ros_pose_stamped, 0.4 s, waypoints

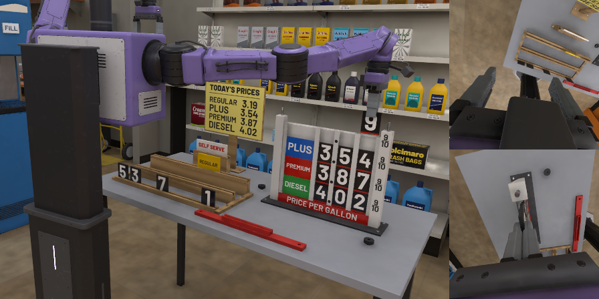R 413 -723 369, 0 0 -100, -98 18 0, 5. L 530 180 564, 0 0 -100, 0 -100 0, 94. Base. Camera -872 -810 558, 88 39 -26, 42 -91 4
right_pose: {position: {x: 0.4131, y: -0.7226, z: 0.3689}, orientation: {x: -0.640, y: 0.768, z: 0.000, w: 0.001}}
right_gripper: {position: 0.0054}
left_pose: {position: {x: 0.5298, y: 0.1798, z: 0.5636}, orientation: {x: -1.000, y: 0.000, z: 0.000, w: 0.000}}
left_gripper: {position: 0.0940}
base: {forward: 0.0000, left: 0.0000, turn_left: 0.000}

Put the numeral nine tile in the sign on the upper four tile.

right_pose: {position: {x: 0.4132, y: -0.7229, z: 0.3241}, orientation: {x: -0.640, y: 0.768, z: 0.000, w: 0.001}}
right_gripper: {position: 0.0055}
left_pose: {position: {x: 0.5299, y: 0.1800, z: 0.5636}, orientation: {x: -1.000, y: 0.000, z: 0.000, w: 0.000}}
